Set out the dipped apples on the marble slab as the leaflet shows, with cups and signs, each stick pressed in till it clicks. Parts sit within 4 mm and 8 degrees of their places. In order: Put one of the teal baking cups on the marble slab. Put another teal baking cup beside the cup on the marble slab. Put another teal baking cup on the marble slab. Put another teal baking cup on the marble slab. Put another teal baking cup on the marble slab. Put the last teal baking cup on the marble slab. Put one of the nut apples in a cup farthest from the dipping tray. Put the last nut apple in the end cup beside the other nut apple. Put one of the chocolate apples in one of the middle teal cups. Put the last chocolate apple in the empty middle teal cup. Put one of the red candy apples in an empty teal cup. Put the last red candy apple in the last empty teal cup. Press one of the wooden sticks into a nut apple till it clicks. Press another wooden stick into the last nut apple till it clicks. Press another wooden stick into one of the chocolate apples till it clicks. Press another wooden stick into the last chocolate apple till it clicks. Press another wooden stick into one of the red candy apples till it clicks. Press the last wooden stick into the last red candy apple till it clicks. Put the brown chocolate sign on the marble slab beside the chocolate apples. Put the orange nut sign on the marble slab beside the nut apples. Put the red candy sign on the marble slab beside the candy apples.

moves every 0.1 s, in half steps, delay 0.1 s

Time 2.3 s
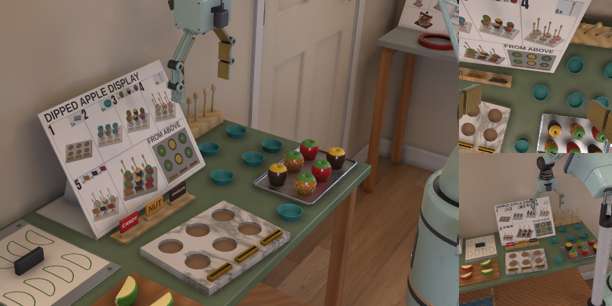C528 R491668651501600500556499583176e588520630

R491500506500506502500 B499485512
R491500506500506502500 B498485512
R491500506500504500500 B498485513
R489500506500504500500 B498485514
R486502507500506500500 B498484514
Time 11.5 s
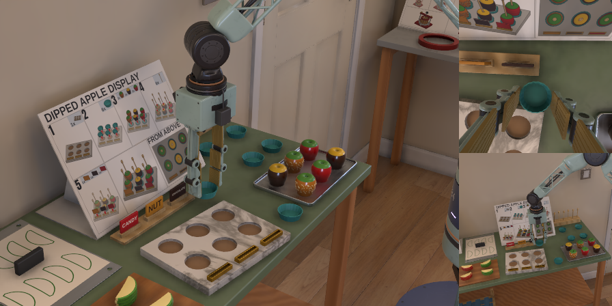C528 R492712614501600501566499575058e581556638

R462492392
R462494392
R462494390
R464498392
R464502400
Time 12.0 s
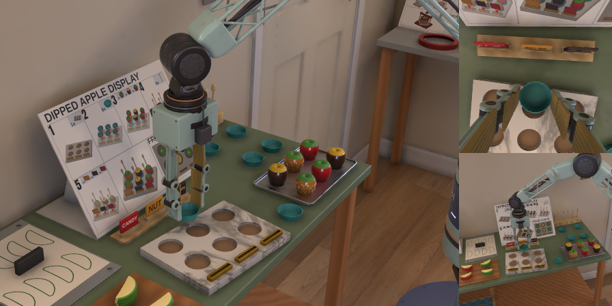C528 R483710585501600501566498575058e576568622

R472512422
R481516447
R489514473
hold
R500500502
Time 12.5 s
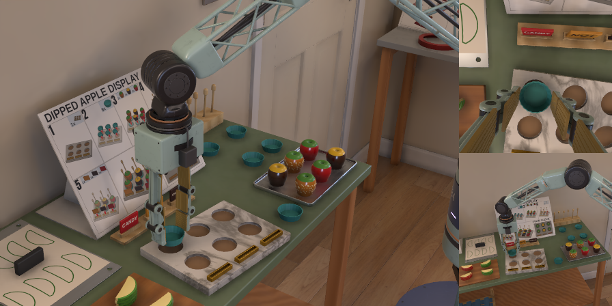C528 R477712570500600501566499575058e573576615

hold
hold
R500508502500502500500
R500518502
R500524500
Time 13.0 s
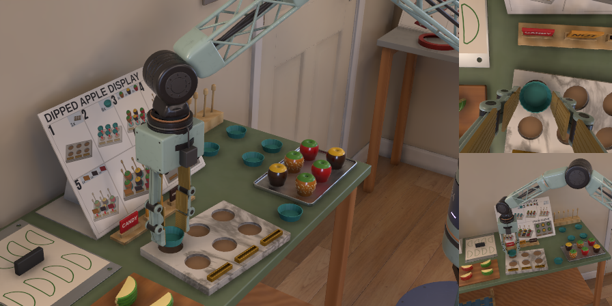C528 R477713570500600500566500575058e572576615

R500522500
R500514500
R500510500500500500510
R500504500500500500509
hold
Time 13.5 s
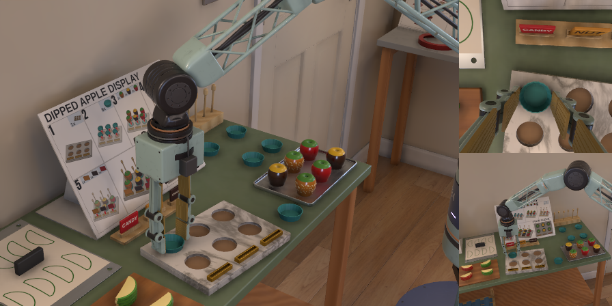C528 R477718570500600500566500575064e571578615

hold
hold
hold
R503476503
R514454509
R544452526
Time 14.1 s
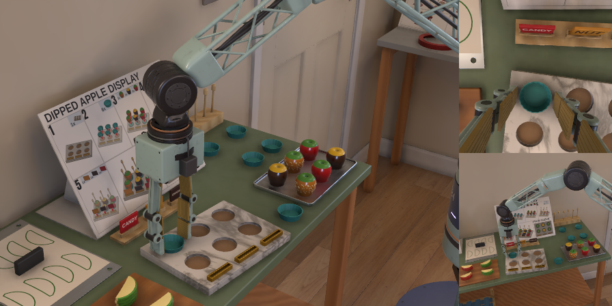C528 R478713571500600500566500575068e574574616

R571474542500500500503
R586488549500500500503
R589490552
R589494552
R589496554501500496505
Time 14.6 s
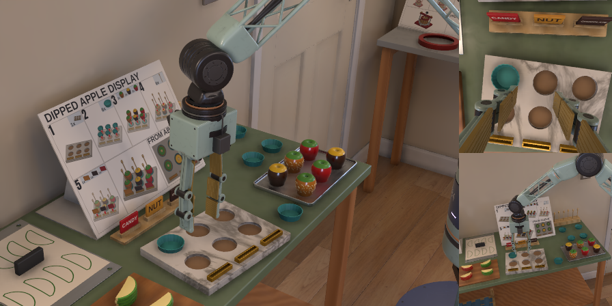C528 R497709582498600499566502575068e588554624

R591498552
R591500552
R589500552503500495500
R589500552
R589500552
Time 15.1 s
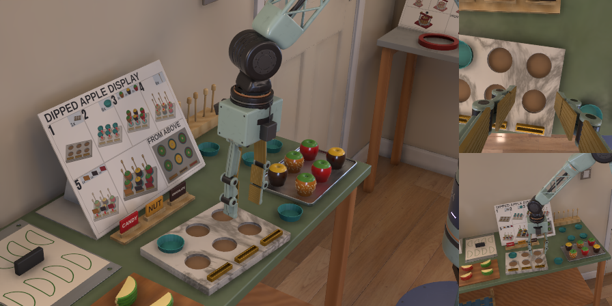C528 R521709596497600499566503575073e601540632

R589502552
R585506551
R578508547
R553516532
R527524516
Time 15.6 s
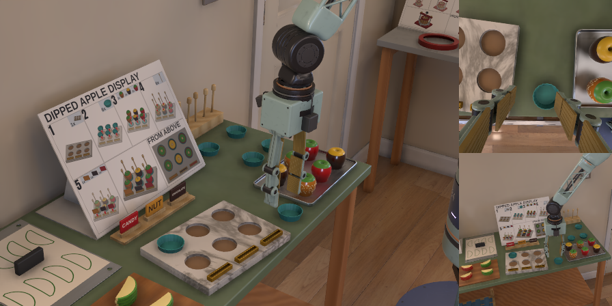C528 R543710609498600499566502575073e611532638

R509522504
hold
hold
hold
R500512500
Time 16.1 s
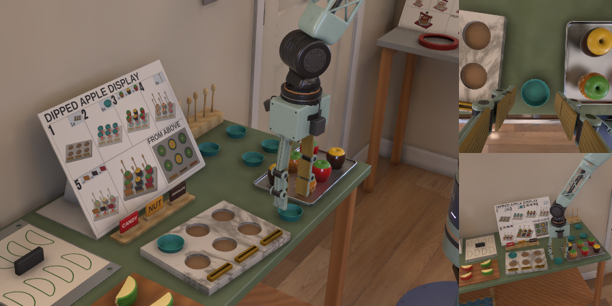C528 R545713610499600500566501575073e610533637

R500522498
R498530498
R500526500
R500522500
R500514500500500500482
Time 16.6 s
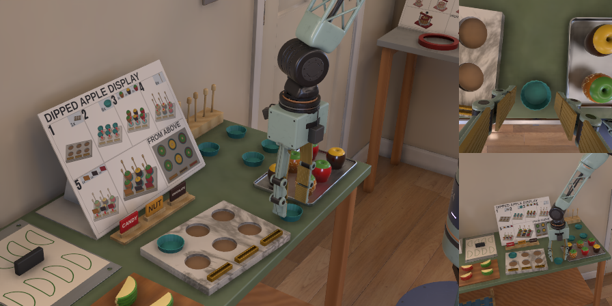C528 R545719610500600500566500575073e605537635

R500508500
R500506500
R500504500
hold
hold
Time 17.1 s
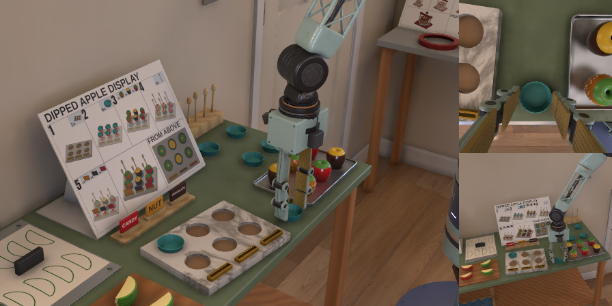C528 R545721610500600500566500575058e604537635

R500502500500500500495
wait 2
R490478490
R476458477
R456452456
R438468438
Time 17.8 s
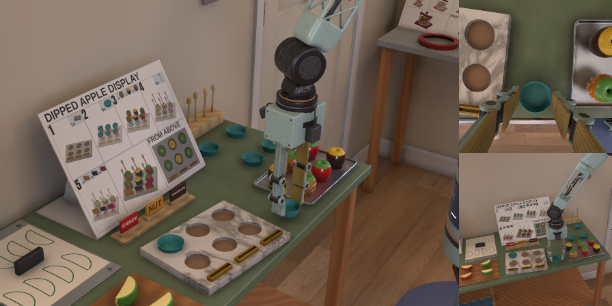C528 R540714605500600500566500575058e606536634

R426482427
R424492425
R423498422
R423498422
R423496422
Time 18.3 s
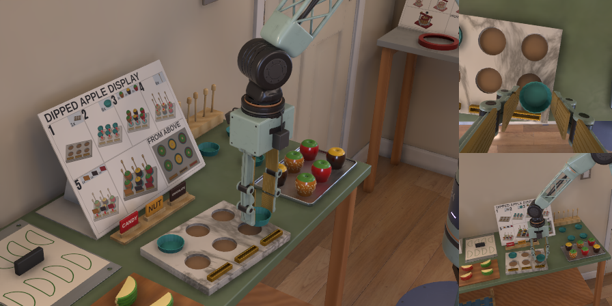C528 R520711585502600501566498575058e597547624

R424498425
R424498425
R424500425
R426502425
R431506430
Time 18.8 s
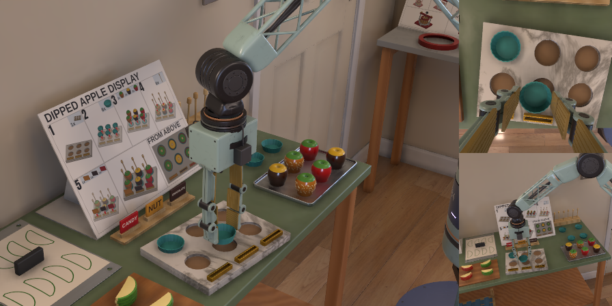C528 R501710566502600501566498575058e586562613

R444512445
R463518463
R481514482
hold
hold
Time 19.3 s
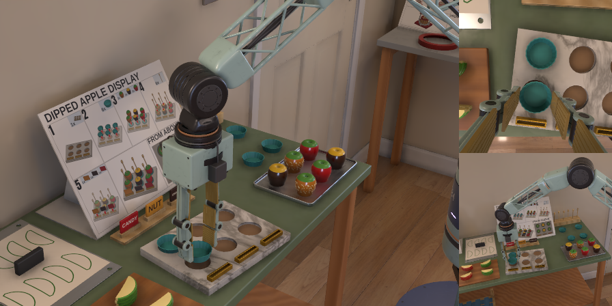C528 R492712557500600500566500575058e581570608

hold
R500508500
R498516498
R498524498
R500522500
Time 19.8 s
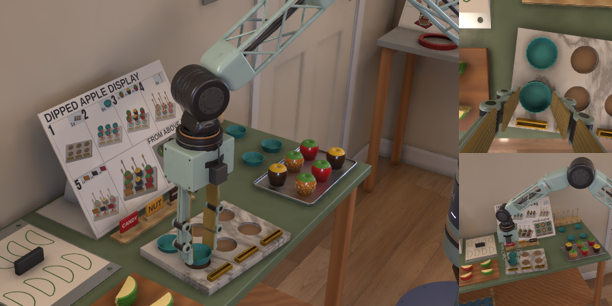C528 R492715557500600500566500575058e580571608

R500518500
R500510500500500500510
R500504500500500500509
hold
hold
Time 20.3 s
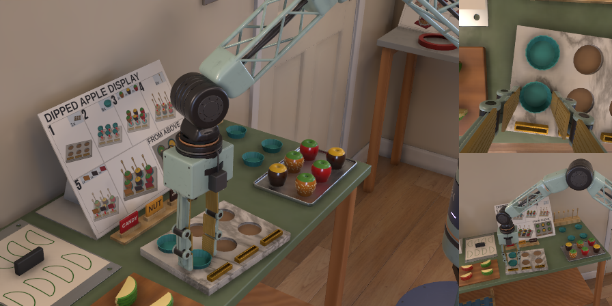C528 R492718557500600500566500575067e580572607

hold
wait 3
R503474507
R506450520
R515450554
R522474587
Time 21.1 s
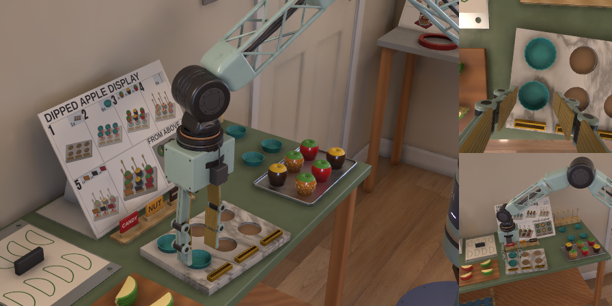C528 R493711560499600500566500575068e583566611

R529490606
R530492607500500498503
R530498607500500498503
R530502609
R530502609
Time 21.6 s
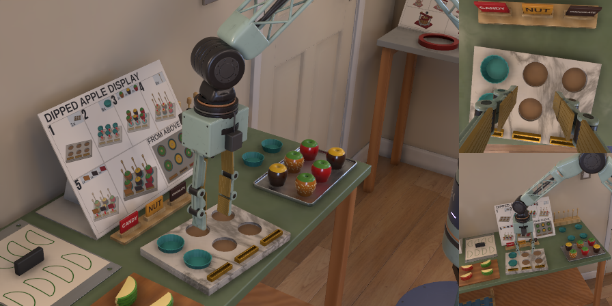C528 R501709587499600498566502575070e588552628

R530502609
R530500609
R529500606
R529500606
R530500609504500499503
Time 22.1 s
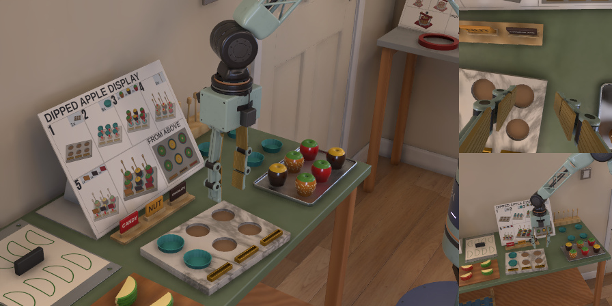C528 R509709616499600498566502575071e593544644

R530502609
R530502607
R529502606
R528500608
R529500606
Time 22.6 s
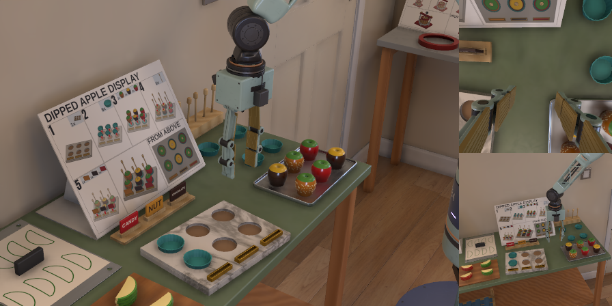C528 R517710644499600498566502575074e597538660

R530502607
R529502604
R526506598
R520514572
R511520543
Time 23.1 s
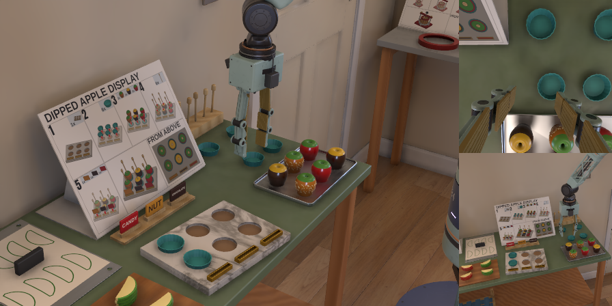C528 R524711671499600498566502575074e600535674

R504516517505500497500
hold
hold
hold
R498512500
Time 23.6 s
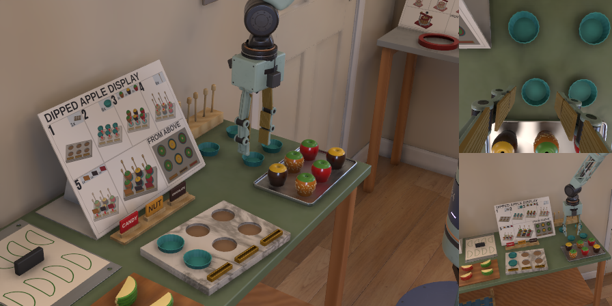C528 R525713675500600500566500575074e599536674

R498524502
R500530502
R502526500
R500520500
R498516500500500500481
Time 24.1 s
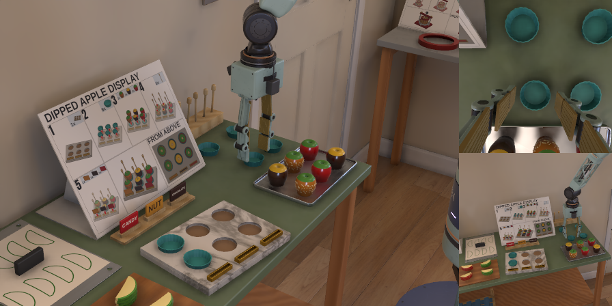C528 R525719675500600500566500575074e594539674

R500510500
R500506500
hold
hold
hold
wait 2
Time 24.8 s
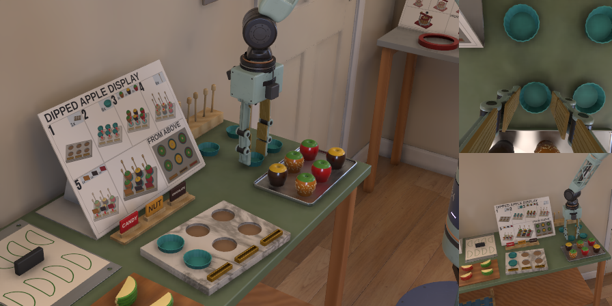C528 R525721675500600500566500575057e593540674

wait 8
R491488476
R480474449
R470468420
R463476406
R461484396
